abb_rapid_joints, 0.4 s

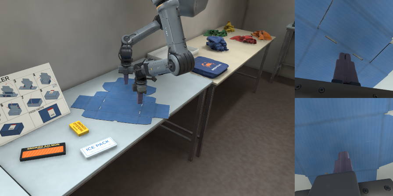R joints 28 14 -68 67 -56 -51 4, 353 -56 48, 0 0 -100, 94 34 0, 0. L joints -30 14 -33 101 18 -68 60, 161 130 52, 0 1 -100, -66 75 1, 0. Torso joints 698. Base. Camera -369 1272 818, 34 -79 -51, -91 -42 5
T_ROB_R: MoveAbsJ [28.1,14.3,-68.2,67.4,-56.1,-51.3,4.5], vmax, fine, tool0;
T_ROB_R: g_MoveTo 0.0;
T_ROB_L: MoveAbsJ [-30.4,13.6,-33.5,101.4,17.9,-68.2,60.3], vmax, fine, tool0;
T_ROB_L: g_MoveTo 0.0;
Set_torso [698.1];
Set_base [0.0,0.0,0.0];

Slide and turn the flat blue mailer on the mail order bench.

T_ROB_R: MoveAbsJ [31.8,17.9,-79.7,72.3,-54.7,-46.1,-15.5], vmax, fine, tool0;
T_ROB_R: g_MoveTo 3.9;
T_ROB_L: MoveAbsJ [-20.6,10.7,-16.2,94.3,-10.7,-71.3,43.0], vmax, fine, tool0;
T_ROB_L: g_MoveTo 5.0;
Set_base [0.2,0.2,0.0];
